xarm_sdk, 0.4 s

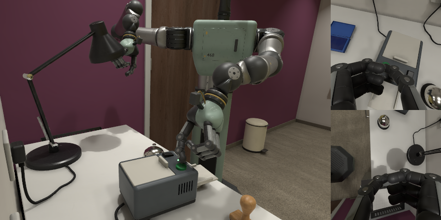R 357 -422 1062, 43 5 -90, 71 -64 30, 0, tips 0 0 145, 23 11 108, 0 11 109, -23 11 108. L 795 -151 919, 49 -42 -76, -62 -78 3, 0, tips 0 0 145, 23 -11 108, 0 -11 108, -23 -11 108. Camera 1250 -145 1160, -96 -11 -27, -13 99 3
right.set_servo_cartesian([356.8, -421.9, 1061.7, 161.5, -18.1, 53.8])
right.set_gripper_position(0)
right.move_thumb(0.0, 0.1, 145.4)
right.move_index(23.0, 11.3, 108.0)
right.move_middle(0.0, 10.7, 108.6)
right.move_ring(-23.0, 11.3, 108.0)
left.set_servo_cartesian([794.7, -150.7, 919.2, 177.8, -40.2, -36.9])
left.set_gripper_position(0)
left.move_thumb(0.0, 0.0, 144.6)
left.move_index(23.0, -10.8, 108.1)
left.move_middle(0.0, -11.5, 108.4)
left.move_ring(-23.0, -10.8, 108.1)

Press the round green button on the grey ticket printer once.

right.set_servo_cartesian([357.1, -421.8, 1061.6, 161.4, -18.1, 53.8])
right.move_thumb(0.0, -0.6, 144.8)
right.move_index(23.0, 11.4, 107.9)
right.move_middle(0.0, 11.3, 108.6)
right.move_ring(-23.0, 11.4, 107.9)
left.set_servo_cartesian([794.3, -150.7, 909.3, 177.8, -40.2, -36.8])
left.move_thumb(0.0, -0.1, 145.5)
left.move_index(23.0, -10.9, 108.1)
left.move_middle(0.0, -11.4, 108.5)
left.move_ring(-23.0, -10.9, 108.1)
